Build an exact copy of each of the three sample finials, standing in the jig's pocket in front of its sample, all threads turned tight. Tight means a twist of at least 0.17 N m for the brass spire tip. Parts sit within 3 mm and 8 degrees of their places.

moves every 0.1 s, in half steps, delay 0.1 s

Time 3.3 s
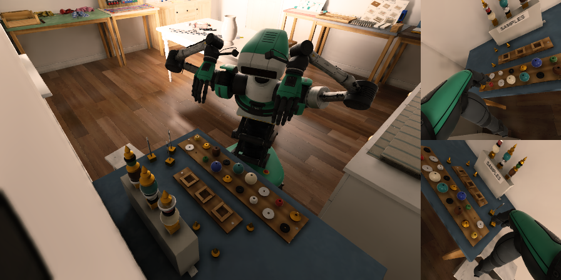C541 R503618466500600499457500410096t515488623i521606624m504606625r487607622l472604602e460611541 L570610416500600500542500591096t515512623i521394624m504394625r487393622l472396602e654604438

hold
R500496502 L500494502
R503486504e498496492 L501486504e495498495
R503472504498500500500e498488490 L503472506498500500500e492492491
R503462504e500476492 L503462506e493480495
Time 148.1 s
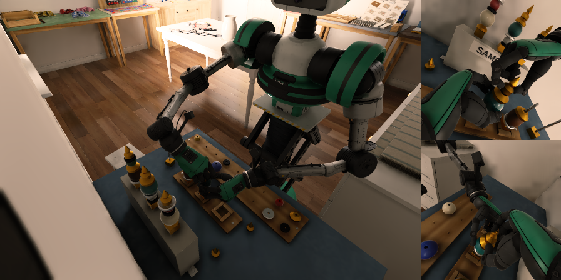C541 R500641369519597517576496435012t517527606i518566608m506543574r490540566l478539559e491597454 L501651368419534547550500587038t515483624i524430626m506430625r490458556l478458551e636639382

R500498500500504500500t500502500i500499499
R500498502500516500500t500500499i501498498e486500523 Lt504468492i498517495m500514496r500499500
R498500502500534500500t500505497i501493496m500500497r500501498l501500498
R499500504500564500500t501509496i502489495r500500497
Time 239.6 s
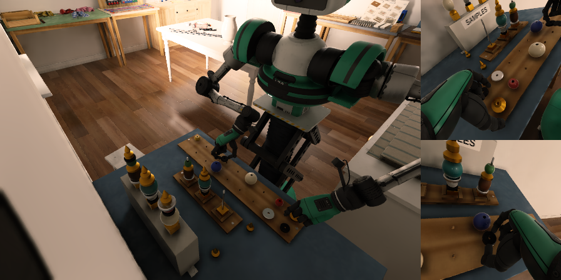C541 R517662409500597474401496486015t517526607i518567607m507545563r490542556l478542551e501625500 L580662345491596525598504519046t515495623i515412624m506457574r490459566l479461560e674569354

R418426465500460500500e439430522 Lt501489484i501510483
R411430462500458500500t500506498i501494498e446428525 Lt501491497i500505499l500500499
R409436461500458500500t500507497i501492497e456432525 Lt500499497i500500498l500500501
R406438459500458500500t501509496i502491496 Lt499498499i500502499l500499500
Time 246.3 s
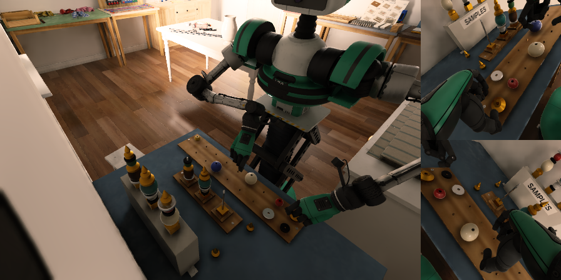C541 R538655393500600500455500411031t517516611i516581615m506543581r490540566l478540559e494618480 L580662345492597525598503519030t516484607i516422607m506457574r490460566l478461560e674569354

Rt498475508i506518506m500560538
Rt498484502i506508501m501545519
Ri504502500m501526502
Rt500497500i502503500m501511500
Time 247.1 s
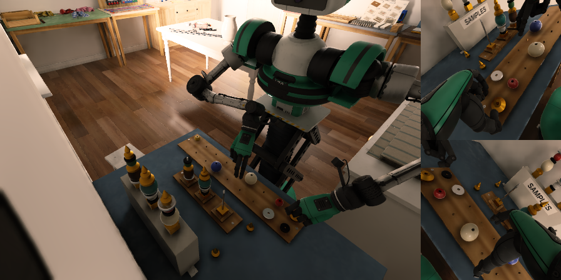C541 R538655393500600500455500411096t515488623i524606624m507606626r490540566l478540559e494618480 L580662345492597525598503519030t516484607i516422607m506457574r490460566l478461560e674569354

L497520505
L499536506
L499550504
L500550502t500498500
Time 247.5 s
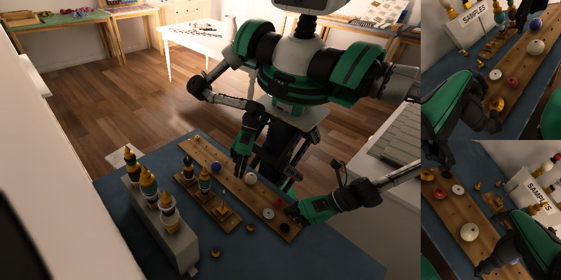C541 R538655393500600500455500411096t515488623i524606624m507606626r490540566l478540559e494618480 L580667346492596525598503518030t516484607i516422607m506457574r490460566l478461560e671572352

L500538500t500496499i500504499m500500499r500500499l501500499
L502522500t500498500i500502500m500499500r500500501l501500500
Lt500497499i500503499r500501500
L500502502t501492499i501507499m500500497r500500498l500500498
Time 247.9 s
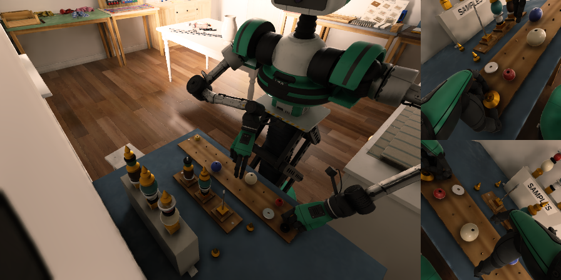C541 R538655393500600500455500411096t515488623i524606624m507606626r490540566l478540559e494618480 L580674346492596525598503518026t516481606i516425607m506456574r490460566l479461559e669574350

Lt501489498i502510497r500500497
Lr500500497l501500497
Lt501489497i502510496m500500497r500500497l501500497
Li501510497m500500497r500500497
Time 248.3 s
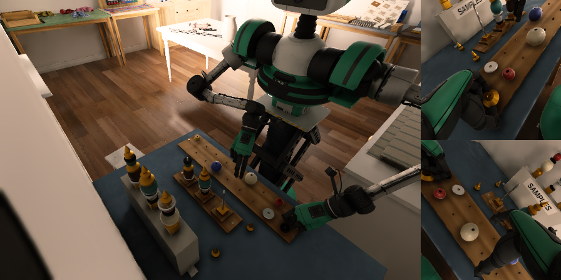C541 R538655393500600500455500411096t515488623i524606624m507606626r490540566l478540559e494618480 L580674346492597525598503519019t517477606i517429606m506456571r490460563l479461557e669574350

Lt501487496i502512496m500500497r500500497l500500498
Lt501486496i502513496m500500497r500500497l500500498
Lm501500497l500500498
Lm501500497r500499497l500499498
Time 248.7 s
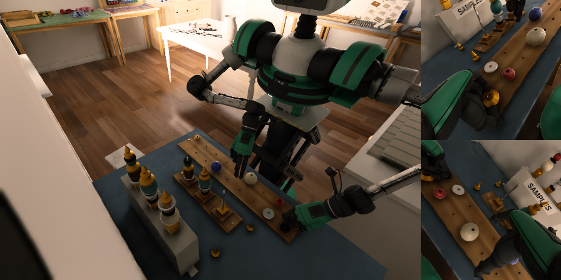C541 R538655393500600500455500411096t515488623i524606624m507606626r490540566l478540559e494618480 L580674346492597525598503519019t517477606i518429607m506456567r490460560l479461554e669574350

hold
Lm500499498l500499498
hold
Lm500499498r499499499l500499499
hold
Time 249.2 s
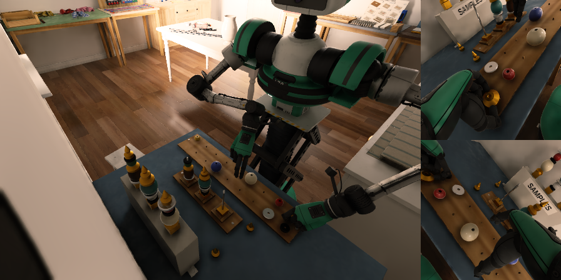C541 R538655393500600500455500411096t515488623i524606624m507606626r490540566l478540559e494618480 L580674346492597525598503519020t517477606i518429607m507455563r490459557l478459551e669574350

hold
Rt500506501i500496501m500498499 L498488500r500498499
Rt500512501i500490501m500493499 L494472501500498500500
Rt500516501i500486501m500488500 L476448501500492500500t501488496i501511496
R500498502t500513500i500488500m500487500 L453432501500486500500t501492497i501507497
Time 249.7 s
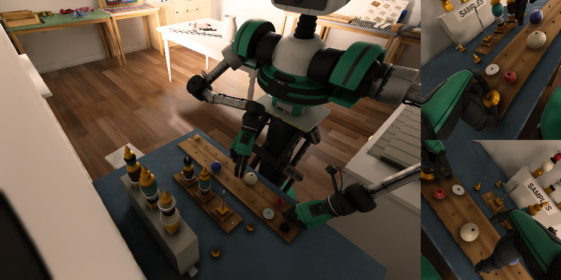C541 R538655393500600500455500411083t515499624i524595626m506600625r490540566l478540559e494618480 L578669346492597525598503521020t517477607i517429607m507455563r490457556l478459551e670572351

Rt500512500i500489500m500487500 L429428500500480500500t500494498i500505498
Rt500507500i500496500m500488500 L412434499500476500500t501492498i501507498
Ri500496500m500495500 L400440499500474500500t501491497i501508497
Rt500502500i500496500m500496500 L398442499500472500500t501489496i501510496
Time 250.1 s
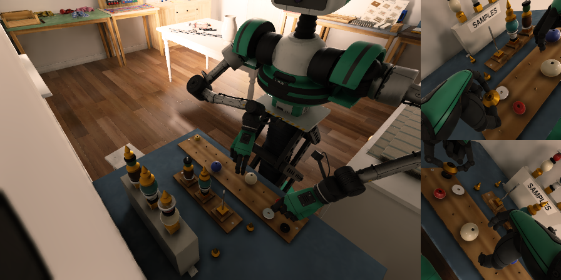C541 R538655393500600500455500411061t515510624i524586626m506585625r490540566l478540559e494618480 L562656346488597523594503535020t517477607i517429607m507455563r490457556l478459551e666574347

Rt500506500i500498500m500499500 L396446500500470500500t501488496i502511496
Rt500501500i500499500m500498500 L396450500500468500500t501487495i502512495e423528458
Rt500504500i500498500m500498500 L394452500498470502500t501486495i502513495
Rt500497500i500499500m500499500 L396454500498472500500t501485495i502514495
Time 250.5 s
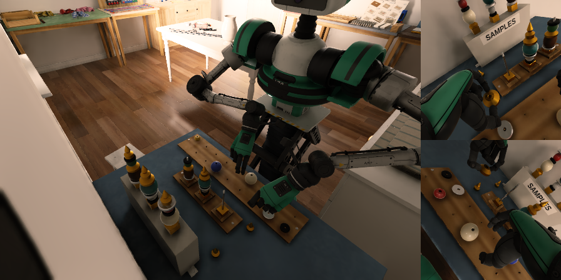C541 R538655393500600500455500411055t515513624i524584626m506583625r490540566l478540559e494618480 L540645345483597520584503554020t517477607i517429607m507455563r490457556l478459551e651580339

Rt500498500 L408462500500478500500
L423468501500482500500
L443476501500488500500
L462484501
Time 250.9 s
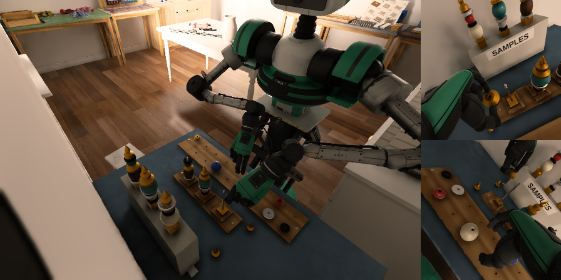C541 R538655393500600500455500411056t515511624i524583626m506583625r490540566l478540559e494618480 L524639345481597518577503564019t517477607i517429608m507455563r490457556l478459551e635584335

L480492500498496500500t501487495i502512495
L490496500t501491497i501508497
L496498501t501493498i501506498
hold
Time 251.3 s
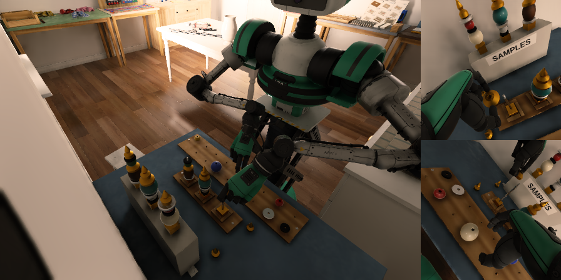C541 R538655393500600500455500411056t515511624i524583626m506583625r490540566l478540559e494618480 L521638345481597517575504565020t517477607i517429608m507455563r490457556l478459551e632584335

hold
hold
L495500507
L489502516
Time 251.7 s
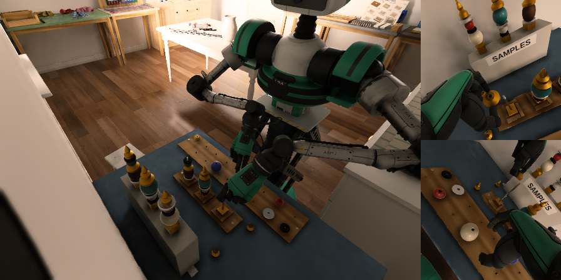C541 R538655393500600500455500411056t515511624i524583626m506583625r490540566l478540559e494618480 L521638345481597517575504565020t517477607i517429608m507455563r490457556l478459551e632585335

L482504522
L480504522
L485504517
L492504510
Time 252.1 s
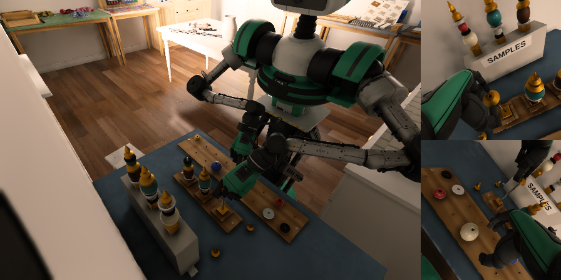C541 R538655393500600500455500411056t515511624i524583626m506583625r490540566l478540559e494618480 L517639349481597517576504565020t517477607i517429608m507455563r490457556l478459551e627586334

L499506504
L500508502
L500508500
L500508500
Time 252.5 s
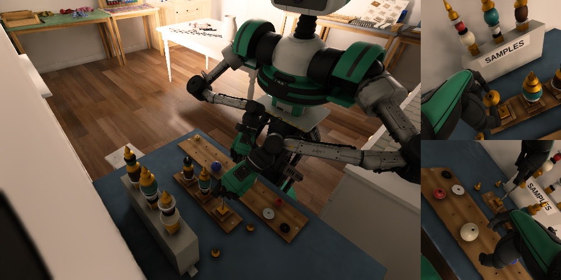C541 R538655393500600500455500411056t515511624i524583626m506583625r490540566l478540559e494618480 L517640350481597517576504565020t517477607i517429608m507455563r490457556l478459551e626587335

L500508500
L500506500
L500504500
hold
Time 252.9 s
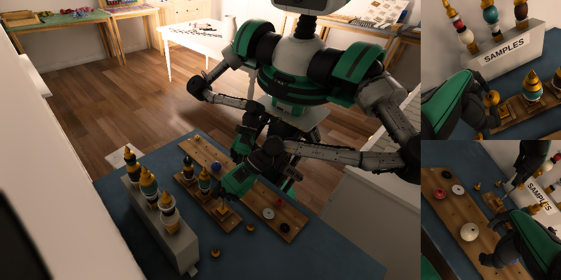C541 R538655393500600500455500411056t515511624i524583626m506583625r490540566l478540559e494618480 L517642350481597517576504565020t517477607i517429608m507455563r490457556l478459551e626588335

hold
hold
L500510500
L500524500
L500544500e496510503
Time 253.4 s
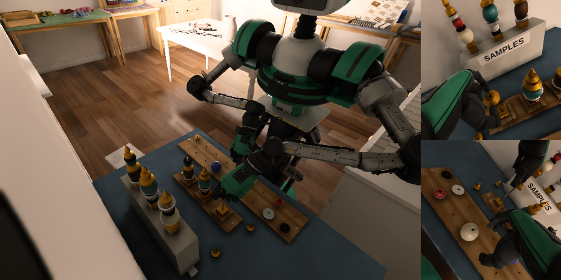C541 R538655393500600500455500411056t515511624i524583626m506583625r490540566l478540559e494618480 L517644350481597517576504565020t517477607i517429608m507455563r490457556l478459551e626589335

L500556500e494514503
R500500500 L500568502
L500572502
L500564500
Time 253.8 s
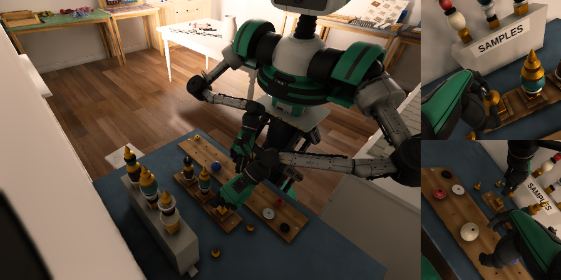C541 R538655393500600500455500411056t515511624i524583626m506583625r490540566l478540559e494618480 L517657350481597517576503565020t517477607i517429608m507455563r490457556l478459551e625593336

L500556500t500494498
L502542502t500498499i500502499
L502528502t500501500i500499500
L500512500t500502500i500498500
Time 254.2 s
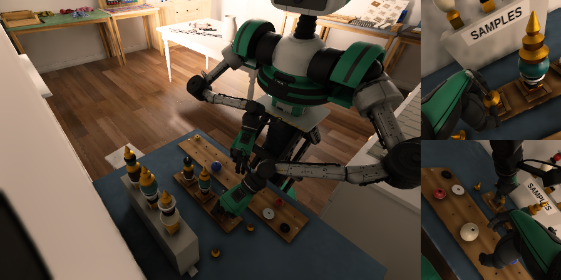C541 R538655393500600500455500411056t515511624i524583626m506583625r490540566l478540559e494618480 L517666350481597517576504565020t517477607i517429608m507455563r490457556l478459551e624597337

Lt500503500i500498500
L500502500t500503500i500497500
Lt499505500i499495500m500500502r500501501l500501501
Li499495500m500501506r500501502l501502503
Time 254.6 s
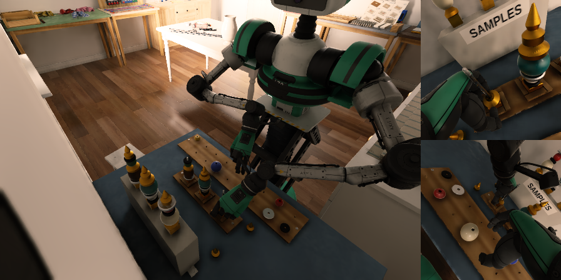C541 R538655393500600500455500411056t515511624i524583626m506583625r490540566l478540559e494618480 L517667350481597517576504565026t517481607i517425608m507455563r490457556l478459551e624597337

Lm500502507r500502506l501502505
Lm499501507r500501504l500501503
L500490500m499500506l500500502
L502476500r500502503l500500502
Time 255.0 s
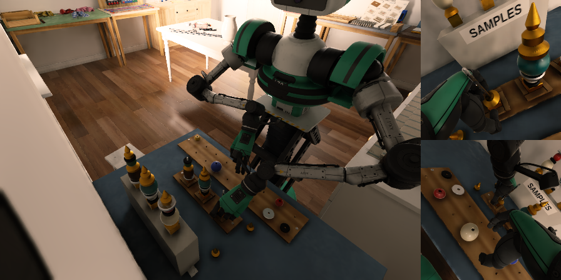C541 R538655393500600500455500411056t515511624i524583626m506583625r490540566l478540559e494618480 L517666350481597517576504565029t516484607i516422608m506457572r490459561l478461555e624597337

R503500495 L515464495500502502500r500502503
R510500488 L539458488502506502500m500500501r500501503
R520498478 L567464479502510500500r500500502l501500502e570454494
R529498470 L592476472500514500500
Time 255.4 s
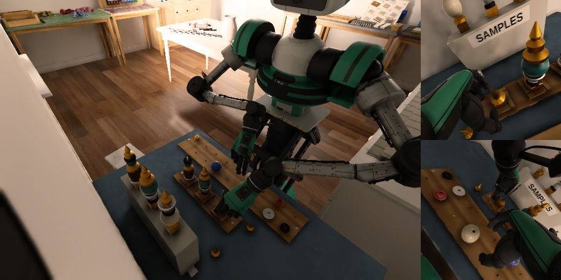C541 R540655390500600500455500411056t515511624i524583626m506583625r490540566l478540559e495619477 L524659348481597518578504563029t516484607i516422608m506457574r490461564l478461558e632591336

R528498468 L608492467500516500500t500499500i500501500r500499502l500500502
R522500475 L614502466502518500500t501495499i501505499m500500499r500499500l500499500
R513500485 L614508468502518500500t500498500i500502500m501500500r500499501l500500501
L612512468502518500500t501495499i501505499m500500499r500500499l500500499
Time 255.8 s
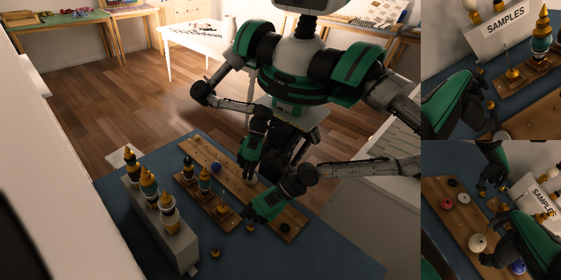C541 R544655385500600500455500411056t515511624i524583626m506583625r490540566l478540559e499621470 L546659342483596520585504553025t516481606i516425607m506457573r490460565l479460559e653582341

L604514470500516500500t500501500i500499500m500500501r500500501l500501501
L590514472500512500500
L569512478500510500500
L548510487
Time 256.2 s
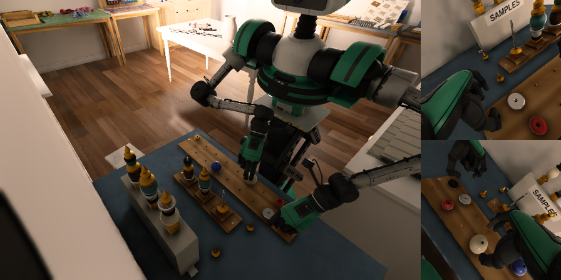C541 R545655385500600500455500411056t515511624i524583626m506583625r490540566l478540559e499621470 L564661336485596521589504545026t516481606i516425607m506457574r490460566l478461560e666575347

L527506493
hold
hold
L500500500
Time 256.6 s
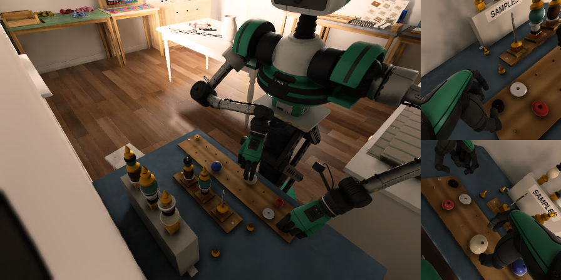C541 R545655385500600500455500411056t515511624i524583626m506583625r490540566l478540559e499621470 L568662335485596522590504544026t516481606i516424607m506457574r490460566l478461560e668574349

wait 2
R500512500500500498500
R500526500e499502506
R500542500e502504508
R500546500t500503500i500498500m500497500 L500498500500502500500
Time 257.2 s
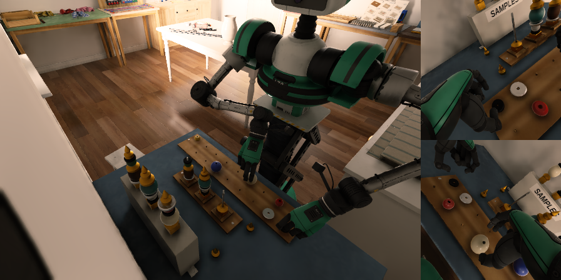C541 R545659385501600500455500411056t515511624i524583626m506583625r490540566l478540559e499621471 L568662335485596522590504544026t516481606i516424607m506457574r490460566l478461560e668574349

R500542500i500499500m500499500
R500530500t501508500i500496500m500496500r500500498l501500499 L500500500
R500514500t500501500i500499500m500499500r500499500l501499500
Rt500505500i500497500m500497500r500500499
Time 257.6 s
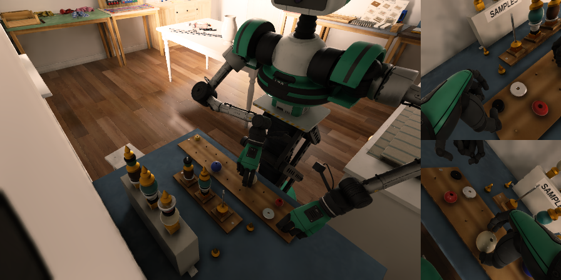C541 R544666385501600500455500411050t515515624i524580626m506580625r490540565l479540559e500623473 L568662335485596522590504543026t516481606i516424607m506457574r490460566l478461560e668574349

R500500500t500499500i500499500m500499500r500500501
Ri500497500m500497500
Ri500495500m500495500
Ri500495500m500495500
Ri500495500m500495500
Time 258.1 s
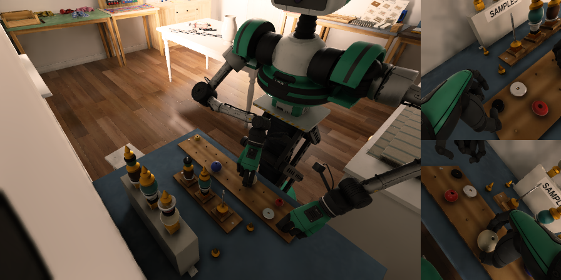C541 R544667385501600500455500411045t515515624i523575626m506575625r490540566l479539559e500623473 L568662335485596522590504543026t516481606i516424607m506457574r490460566l478461560e668574349

Ri500494500m500495500
Ri500494500m500495500
Ri500499500m500495500
Rt500503500i500498500m500499500
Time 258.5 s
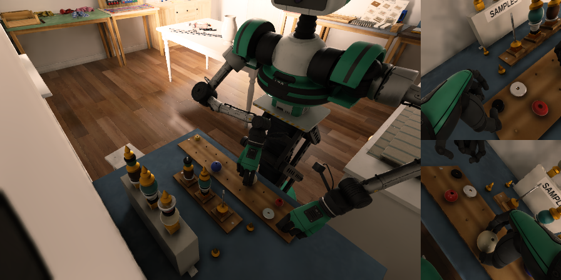C541 R544667385501600500455500411042t515513624i524571626m506570626r490540566l479539559e500623473 L568662335485596522590504543026t516481606i516424607m506457574r490460566l478461560e668574349

Rt500509499i500496499m500498499r500500499
Rt501514498i499493498m500496498r500500497l500500498
Rt501512498l501500497
Rt501512499i499493499m500495499r500500497
Rr500500497l501501497
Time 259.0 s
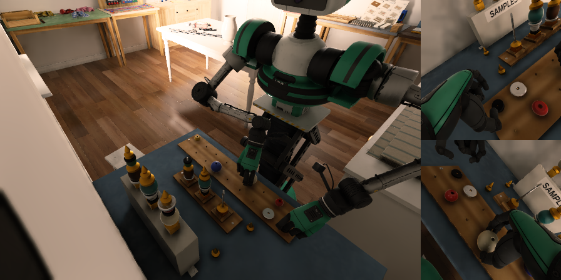C541 R545667385501600500455500411040t515515624i524571625m506570625r490540563l479539557e500623473 L568662335485596522590504543026t516481606i516424607m506457574r490460566l478461560e668574349

Rr500500497
Rr500500497l500500498
Rm500495498r500500497l500500498
R500490500
